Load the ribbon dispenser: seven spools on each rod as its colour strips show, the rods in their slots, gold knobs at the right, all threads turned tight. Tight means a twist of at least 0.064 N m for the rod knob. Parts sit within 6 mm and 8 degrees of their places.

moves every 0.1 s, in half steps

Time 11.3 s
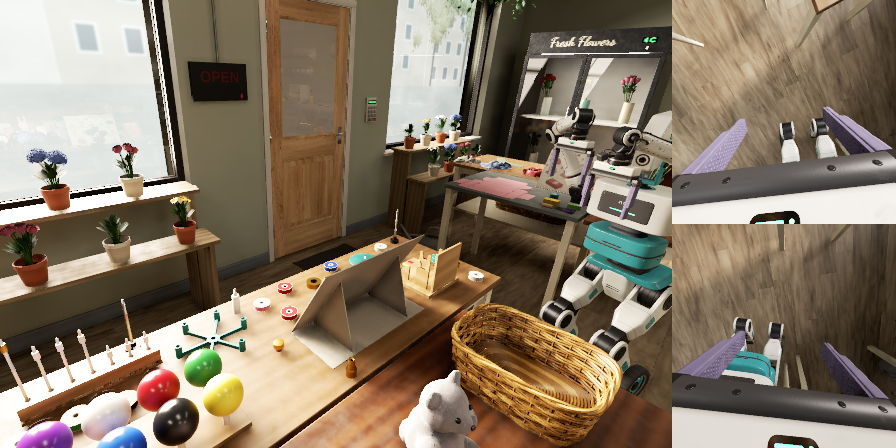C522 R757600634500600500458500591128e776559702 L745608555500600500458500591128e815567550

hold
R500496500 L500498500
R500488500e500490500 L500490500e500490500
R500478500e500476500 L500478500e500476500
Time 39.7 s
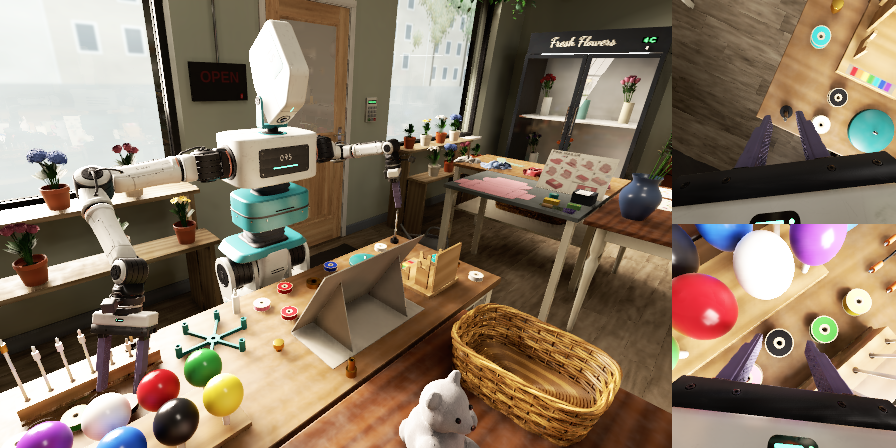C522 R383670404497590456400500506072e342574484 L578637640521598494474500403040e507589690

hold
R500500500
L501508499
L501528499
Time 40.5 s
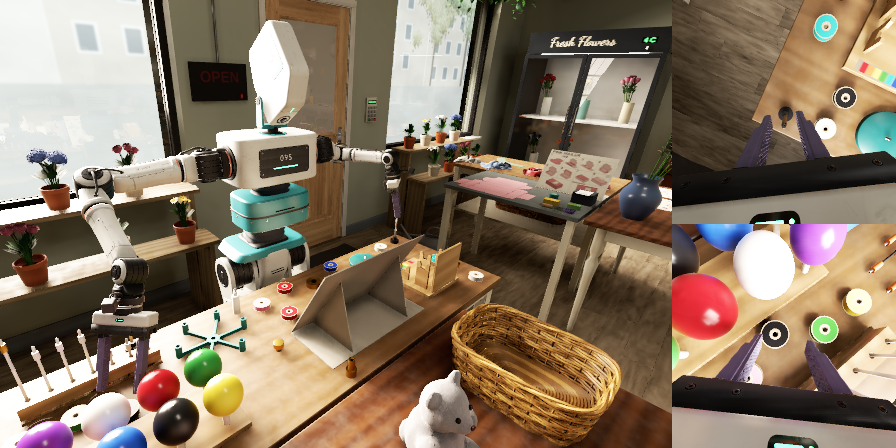C522 R383670404497590456400500506072e342574484 L578651639521598495474500403040e506590690

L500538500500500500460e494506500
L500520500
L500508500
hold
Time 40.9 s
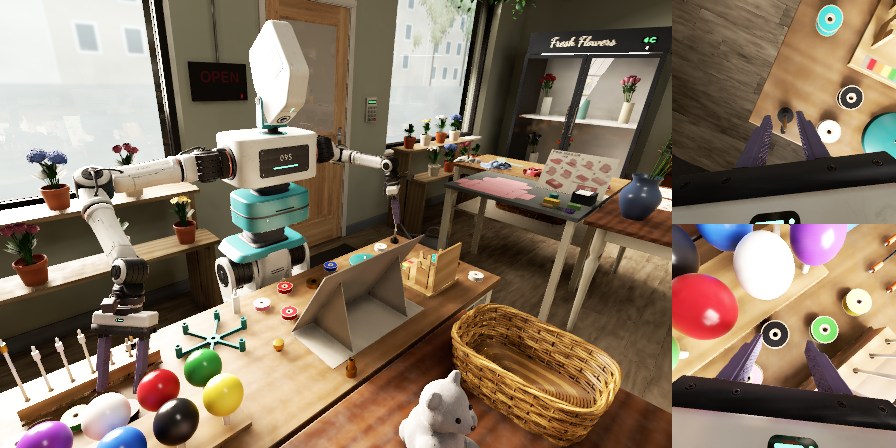C522 R383670404497590456400500506072e342574484 L578656639521598495474500403040e506591690

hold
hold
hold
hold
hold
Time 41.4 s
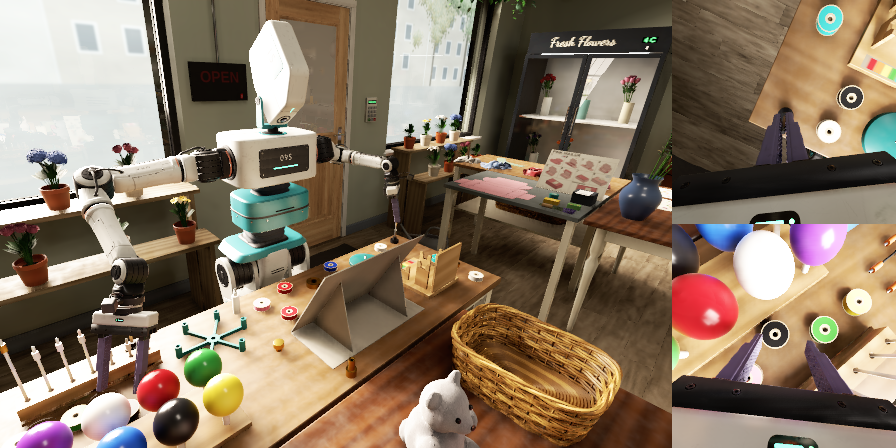C522 R383670404497590456400500506072e342574484 L578656639521598495474500403007e505591690

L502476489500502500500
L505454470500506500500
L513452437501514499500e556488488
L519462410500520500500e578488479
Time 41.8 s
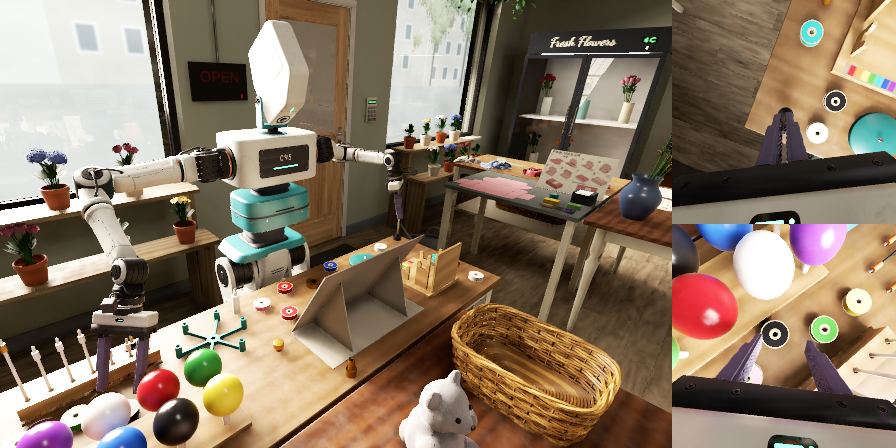C522 R383670404497590456400500506072e342574484 L580648629521598493467501406007e512589688

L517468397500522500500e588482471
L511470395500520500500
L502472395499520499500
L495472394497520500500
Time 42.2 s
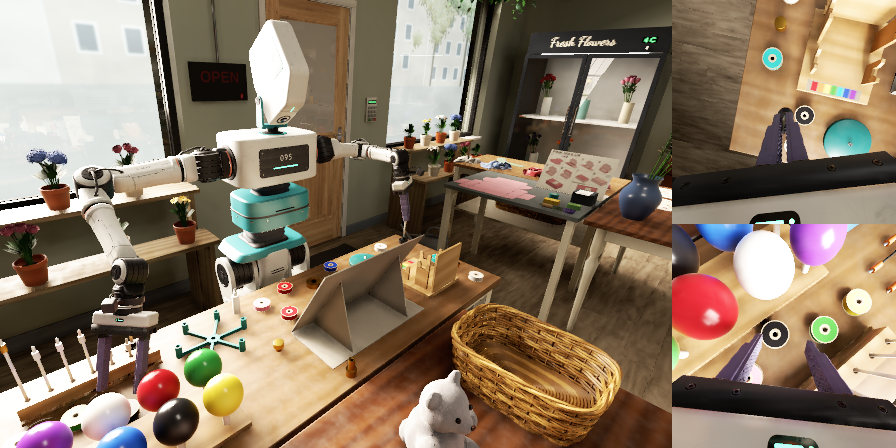C522 R383670404497590456400500506072e342574484 L582642606519598490453501412007e532583680

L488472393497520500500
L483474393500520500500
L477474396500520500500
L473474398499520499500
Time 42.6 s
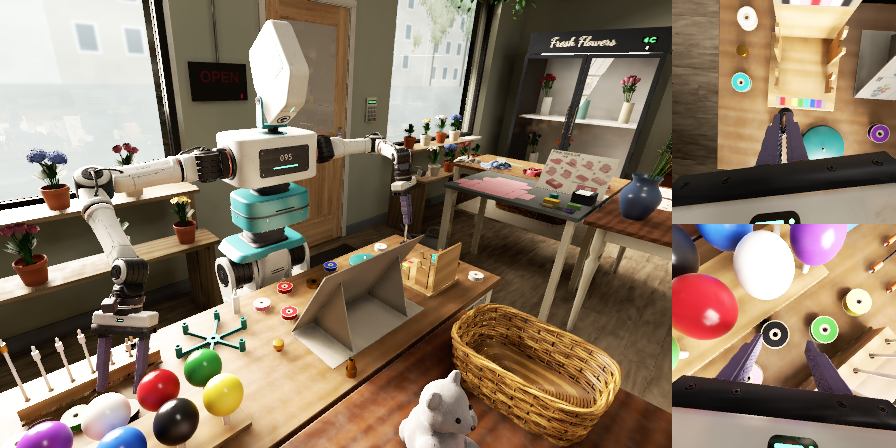C522 R383670404497590456400500506072e342574484 L578636583518598488440501420007e548573667

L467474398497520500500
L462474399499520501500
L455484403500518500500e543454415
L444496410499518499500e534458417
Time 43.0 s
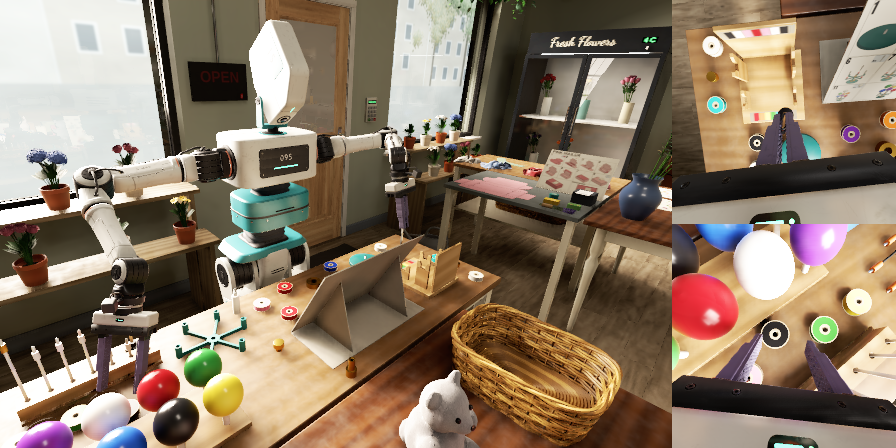C522 R383670404497590456400500506072e342574484 L568632562516598486429501429007e560563649

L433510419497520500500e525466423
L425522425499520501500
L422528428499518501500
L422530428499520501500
